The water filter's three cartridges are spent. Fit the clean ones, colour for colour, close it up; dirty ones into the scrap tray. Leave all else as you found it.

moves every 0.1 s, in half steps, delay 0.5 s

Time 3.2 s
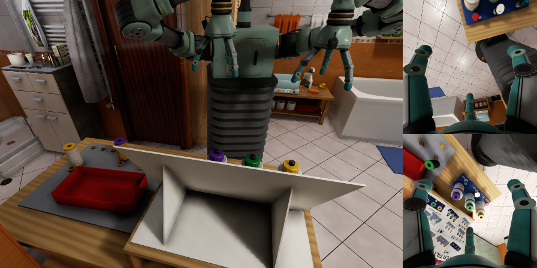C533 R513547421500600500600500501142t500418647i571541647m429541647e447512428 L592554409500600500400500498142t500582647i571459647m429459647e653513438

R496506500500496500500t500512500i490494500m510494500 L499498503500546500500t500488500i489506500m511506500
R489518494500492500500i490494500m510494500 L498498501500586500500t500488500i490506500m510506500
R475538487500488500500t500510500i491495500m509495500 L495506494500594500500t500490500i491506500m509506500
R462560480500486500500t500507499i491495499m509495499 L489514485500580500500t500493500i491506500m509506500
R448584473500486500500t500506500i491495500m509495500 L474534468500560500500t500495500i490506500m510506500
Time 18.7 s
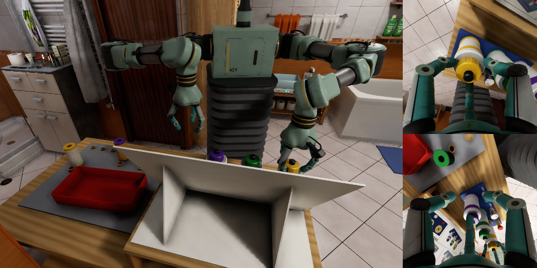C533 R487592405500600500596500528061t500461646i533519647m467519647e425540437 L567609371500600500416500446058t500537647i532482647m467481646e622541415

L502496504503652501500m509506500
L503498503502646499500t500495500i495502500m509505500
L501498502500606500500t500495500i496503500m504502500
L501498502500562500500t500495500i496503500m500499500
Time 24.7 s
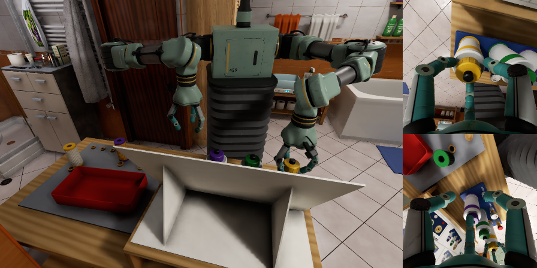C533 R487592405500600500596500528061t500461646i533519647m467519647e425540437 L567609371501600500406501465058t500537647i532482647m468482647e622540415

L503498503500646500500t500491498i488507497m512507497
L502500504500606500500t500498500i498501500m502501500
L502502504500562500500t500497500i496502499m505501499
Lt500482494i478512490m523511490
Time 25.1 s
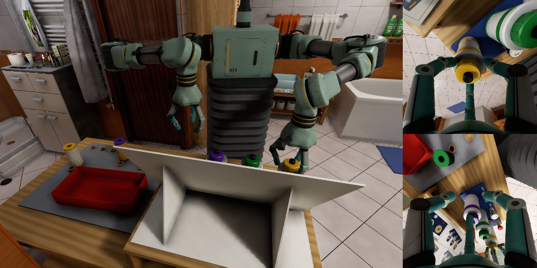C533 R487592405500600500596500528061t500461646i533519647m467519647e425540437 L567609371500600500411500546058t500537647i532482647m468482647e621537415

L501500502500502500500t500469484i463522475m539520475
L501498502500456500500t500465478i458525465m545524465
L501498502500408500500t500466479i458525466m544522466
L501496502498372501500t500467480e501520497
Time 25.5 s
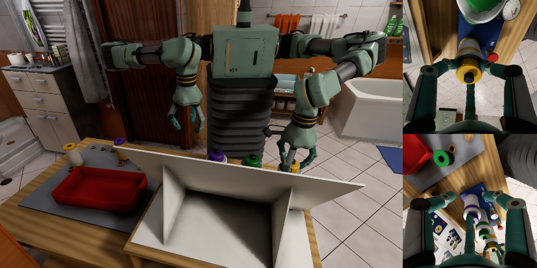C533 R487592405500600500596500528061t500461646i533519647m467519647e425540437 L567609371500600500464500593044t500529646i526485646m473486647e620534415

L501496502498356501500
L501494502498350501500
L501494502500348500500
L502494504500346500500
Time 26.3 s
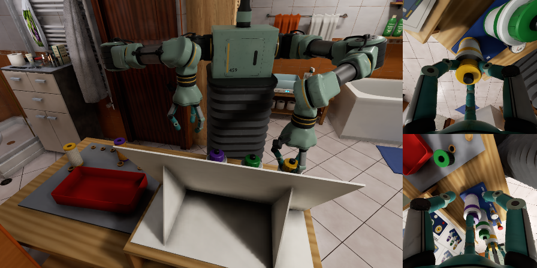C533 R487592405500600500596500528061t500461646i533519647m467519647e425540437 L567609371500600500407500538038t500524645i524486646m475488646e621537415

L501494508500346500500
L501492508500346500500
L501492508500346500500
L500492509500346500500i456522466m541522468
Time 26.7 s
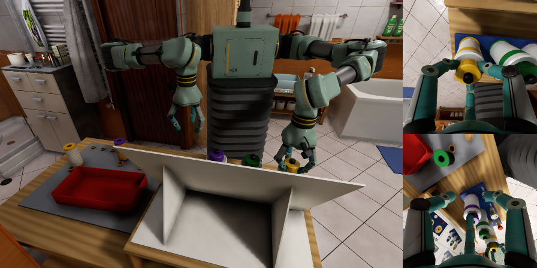C533 R487593405500600501596500528061t500461646i533519647m467519647e425540437 L567609371500600500410500457038t500525645i524486646m475488646e621539415

L500492509500346500500
L498492510500346500500
L498492510500346500500
L497492508500346500500
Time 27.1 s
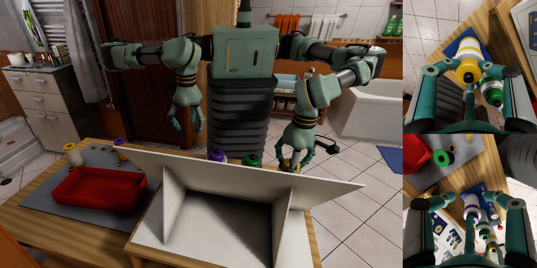C533 R487593405500600501596500528061t500461646i533519647m467519647e425540437 L567609370500600500472500404038t500525645i525487646m476488646e622543415

L495490509500346500500e491538500
L495490509500346500500e488538499
L495490509500346500500
L494490507500348500500
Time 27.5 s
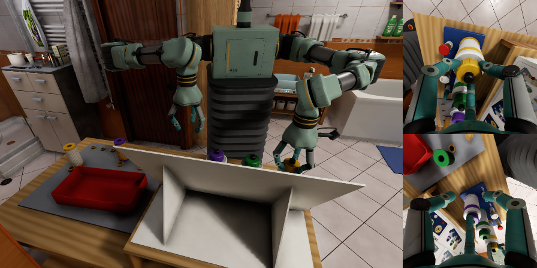C533 R487592405500600501596500528061t500461646i533519647m467519647e425540437 L568609370500600500553500415038t500525645i524487646m476488646e623547415

L494490507500354500500
L494490505500394500500m543520468
L494490505500438500500
hold
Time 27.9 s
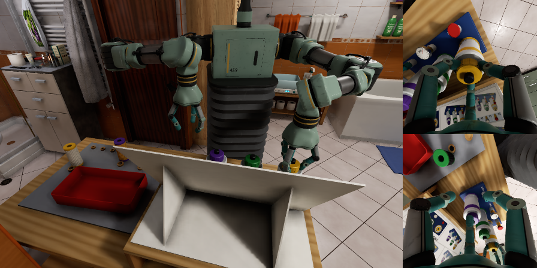C533 R487592405500600500596500528061t500461646i533519647m467519647e425540437 L568609371500600500599500483038t500525645i524486646m475489646e623552415

hold
hold
hold
L502484504
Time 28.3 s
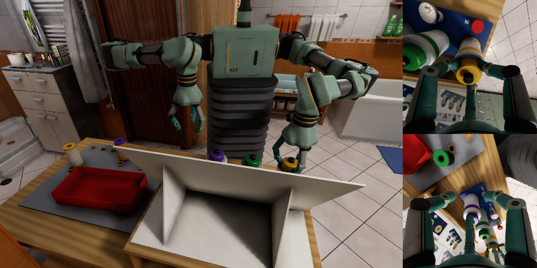C533 R487592405500600500596500528061t500461646i533519647m467519647e425540437 L567608371500600500586500552038t500525645i524486646m475488646e622557415

L502466504
L502434504
R503496503 L502404504
R513498499 L502376504
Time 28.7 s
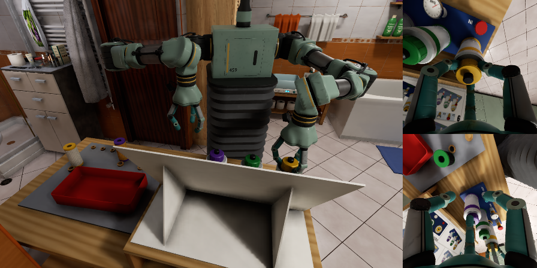C533 R487593405500600501596500528061t500461646i533519647m467519647e425540437 L567608371500600500582500558038t500525645i524486646m475488646e621557415

R529500491 L504358505
R556502479 L514352511
R586504466498500501500 L529360520
R613506454 L561396543
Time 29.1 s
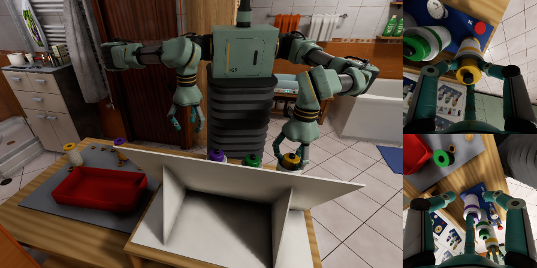C533 R487592405500600501596500528061t500461646i533519647m467519647e425540437 L567603371500600500582500558038t500525645i524486646m475488646e622554415

R631508445 L594434563
R641510443 L619466578
R644510444 L629480587
R644510444 L631486590
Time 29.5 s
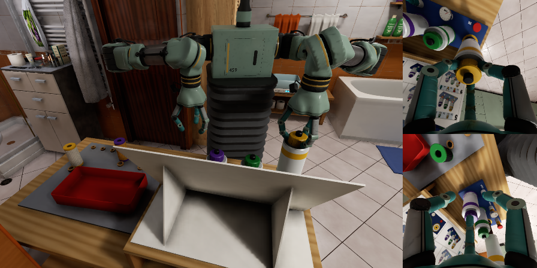C533 R492593403500600501596500528061t500461646i533519647m467519647e428541434 L568581372500600500582500557038t500525645i524486646m475488646e621540414

R641510443 L629488591
R640510441 L628490589t501468481m544520467
R640510441 L625490588
R640510441 L618490583
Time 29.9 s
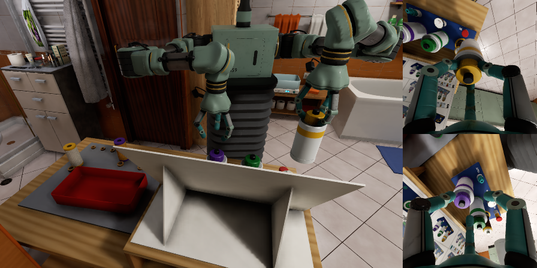C533 R512595394500600500596500528061t500461646i533519647m467519647e445541422 L581571381500600500582500557038t500525645i524486646m475488646e633532420

R638510442 L607490577
R629508446 L584492559
R617508452 L557492544
R588504462 L529494526
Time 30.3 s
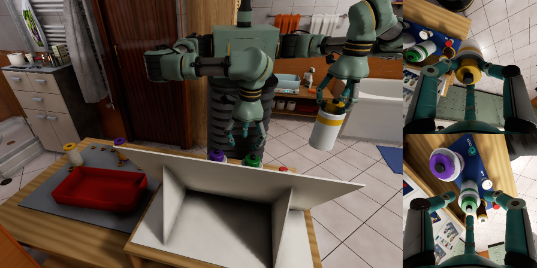C533 R534597385499600501596501528061t500461646i533519647m467519647e467542413 L602569395500600500582500558038t500525645i524486646m476488646e654532432

R559502476
R531500486 L501496506
R515498493
hold
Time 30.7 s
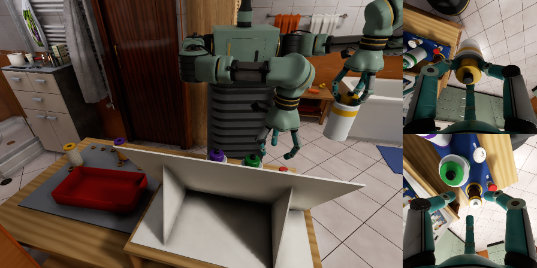C533 R557599376499600501596501528061t500461646i533519647m467519647e492542410 L619569406500600500582500558038t500525645i524486646m476487646e669533446

hold
L499496503
hold
hold
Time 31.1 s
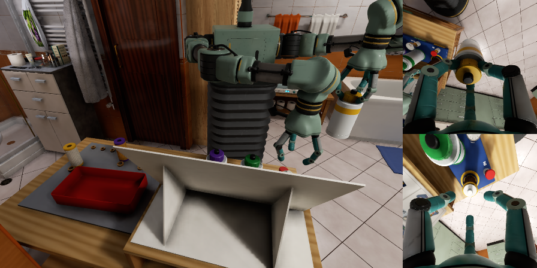C533 R567600371499600500596501528061t500461646i533519647m467519647e508542412 L621568408500600500582500557038t500525645i524486646m476487646e672533450

hold
Lt501469482i456523465m543520468
hold
R495498504 L495496502
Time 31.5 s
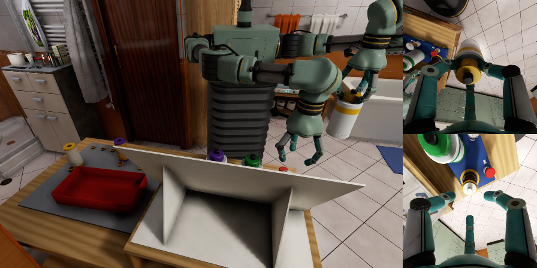C533 R568600371500600500596501528061t500461646i533519647m467519647e510542412 L622568408500600500582500558038t500525645i524486646m476487646e672533450

R492498506 L493496503
hold
hold
L495496502
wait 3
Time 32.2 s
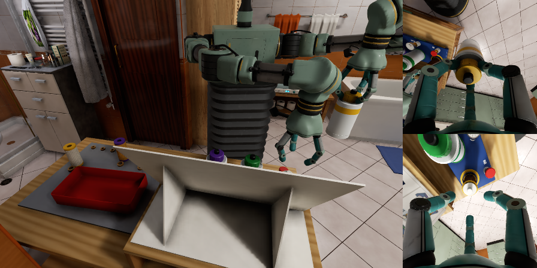C533 R567600371500600500596501528061t500461646i533519647m467519647e509542412 L621568408500600500582500558038t500525645i524486646m476487646e672533450

R497506503t500501500i497499499m503498499
R497518503t500509498i487493496m512493496
R497540503t500503500i495497499m505497499
R499558503t500512497i486492496m514492496
R499576503t500497501i506503502m494503502
R499586503i507504502
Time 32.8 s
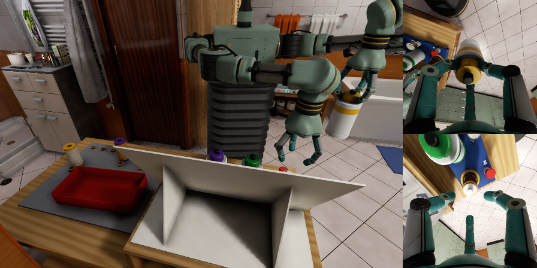C533 R567600371500600500596500528061t500461646i533519647m467519647e509542412 L621568408500600500582500558038t500525645i524486646m476487646e672533450

R497586503
R497578503t500503501i498499501m502499501
R497560503499500498500t500510501 Lt501469483i456522465
R497542503t500502500i497498500m503499500
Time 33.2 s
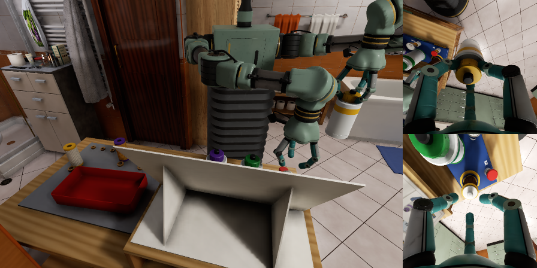C533 R567606371500600500596500528039t500470645i523513644m477513644e509546412 L621568408500600500582500558038t500525645i524486646m476487646e672533450

R497524503t500510497i487492496m513493496
R497510503t500518492i476486489m524486489
Rt500524489i470483483m530483483
Rt500522490m528484484
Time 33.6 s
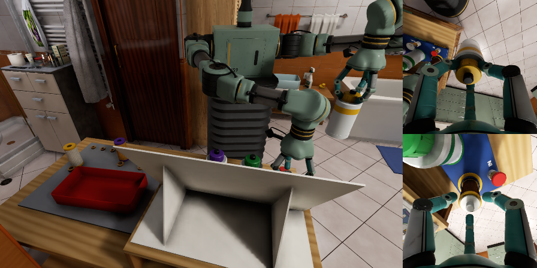C533 R567620371499600500596500528051t500466646i529517646m471516646e510554412 L621569408500600500582500558038t500525645i524486646m476487646e672533450

Ri472485484
R497498503t500521491
R497486503
R497470503
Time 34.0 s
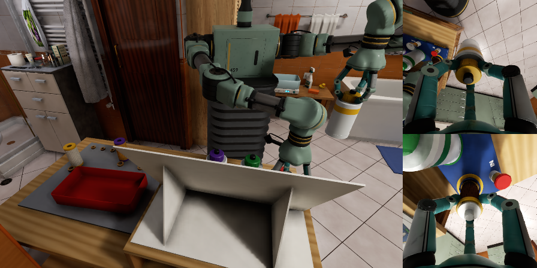C533 R567624371500600500596500528038t500473645i524513646m477513645e510558412 L621568408500600500582500558038t500525645i524486646m475487646e672533450

R495436502
R491404504
R476378506 Lt501470483i456522464
R458364510
R444358512
R431358513
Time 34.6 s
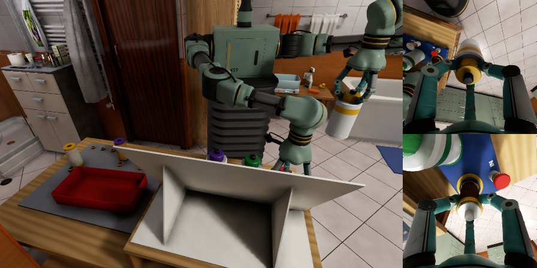C533 R567622371500600500596500528037t500473645i523513645m477513645e510557412 L621569408500600500582500558038t500525645i524486646m475487646e672533450

R421366516
R407380518
R386412520
R367448522e379476513
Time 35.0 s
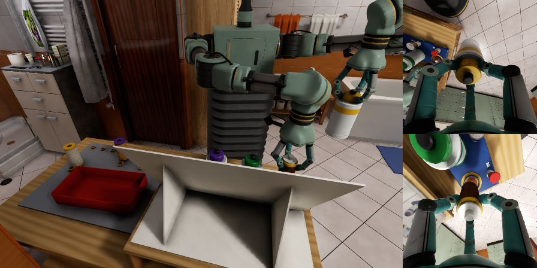C533 R564604371500600499596500528037t500473645i523513645m477513645e505547411 L621568408500600500582500558038t500525645i524485646m475488646e672533450

R352476523e366494519 Lt501470484
R346490523e366508523
R344494524e364502535
R345496526e371504540
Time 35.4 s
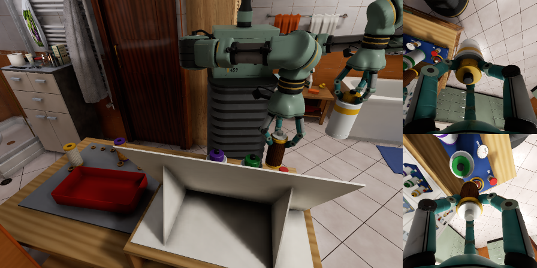C533 R551584373500600499596500528037t500473645i523513645m477513645e493533411 L621569408500600500582500558038t500525645i524485646m475488646e672533450

R345500526i472486484
R346504528
R347512525
R347522525
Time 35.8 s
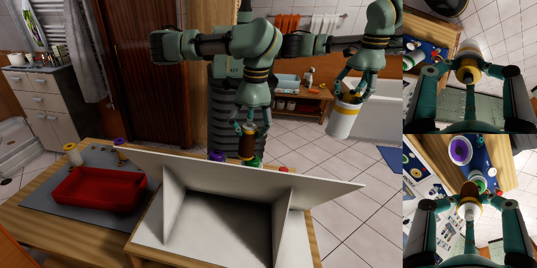C533 R529580375501600499596500528037t500473645i523513645m477513645e472530413 L621568408500600500582500558038t500525645i524485646m475488646e672533450

R349528524
R349532524
R351534525
R350534523
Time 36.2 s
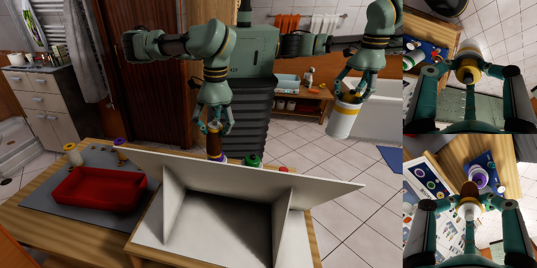C533 R504580379500600499596500528037t500474645i523513645m477513645e450530420 L621568408500600500582500558038t500525645i524485646m475488646e672533450

R351534525 Lt501470484m543519469
R351534525 Lt501471484
R351534525 Lt501471484
R350534523 Lt501471484
